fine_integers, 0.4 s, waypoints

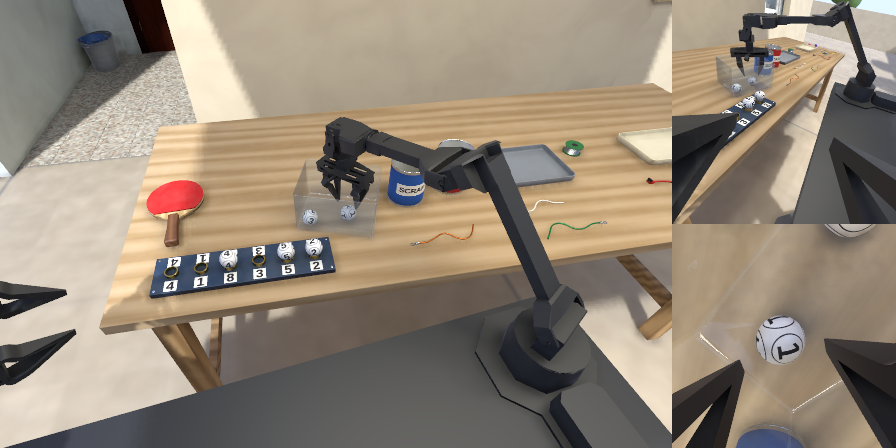R 538 -254 61, -6 -12 -99, 83 55 -11, 58. L 216 250 262, 31 -91 -28, -95 -30 -7, 66. Camera -129 -23 689, 67 -20 -71, -29 -96 0
53779,-25355,6117,14731,27623,-2048,5757,21624,24969,26168,16527,-12842,13101,6600

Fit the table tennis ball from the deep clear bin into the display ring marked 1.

53664,-25353,2571,14684,27649,-2043,5698,21621,24977,26171,16527,-12845,13106,6600
